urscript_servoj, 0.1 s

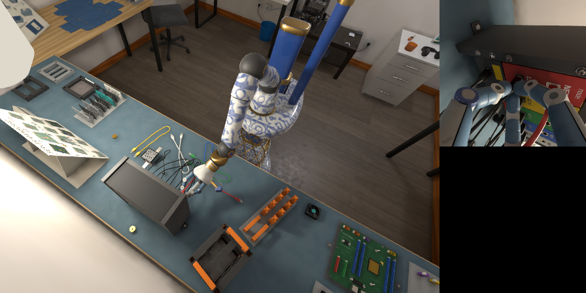R joints 12 41 11 108 32 -36 5, 711 -105 126, 82 -31 -48, 22 -60 77, 5, tips 0 -11 146, 8 5 147, -9 6 146. Torso joints 515. Base. Camera 915 93 953, -49 -18 -85, -44 89 7
servoj([0.2092, 0.7205, 0.1847, 1.8898, 0.5507, -0.6225, 0.0795])
rq_move(247)
set_thumb([0.000, -0.011, 0.146])
set_index([0.008, 0.005, 0.147])
set_middle([-0.009, 0.006, 0.146])
set_torso([0.515])
set_base([0.000, 0.000, 0.0000])

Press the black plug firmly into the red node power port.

servoj([0.2068, 0.7171, 0.1813, 1.8854, 0.5578, -0.6138, 0.0731])
rq_move(255)
set_thumb([0.000, -0.005, 0.144])
set_index([0.000, 0.000, 0.142])
set_middle([-0.003, 0.002, 0.142])
set_base([0.000, 0.000, -0.0001])
